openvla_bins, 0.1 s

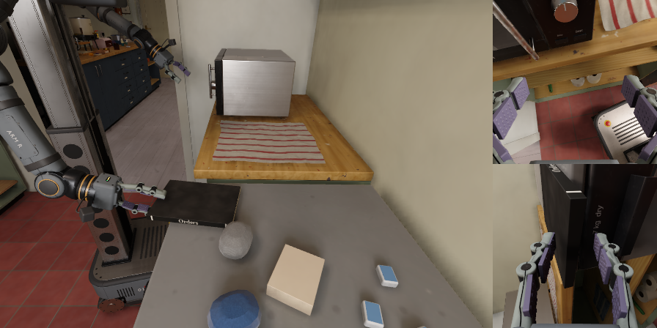R -234 100 625, 93 26 25, -35 81 46, 48. L -285 -397 1113, 71 64 30, -17 56 -81, 106. Camera 1273, 3 -85 -52

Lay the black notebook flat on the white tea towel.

129 128 128 128 128 128 115 128 128 128 128 128 128 255
